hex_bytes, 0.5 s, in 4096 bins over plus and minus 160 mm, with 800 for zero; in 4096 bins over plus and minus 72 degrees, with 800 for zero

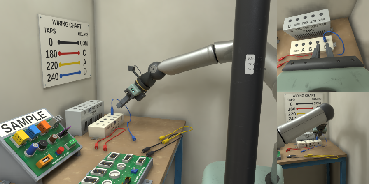R -79 247 1052, -70 69 18, 33 9 94, 19. Base. Camera 343, 0 18 98, 100 0 0

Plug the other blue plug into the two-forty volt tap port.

6B563C69D86462CBC1CC8800800800
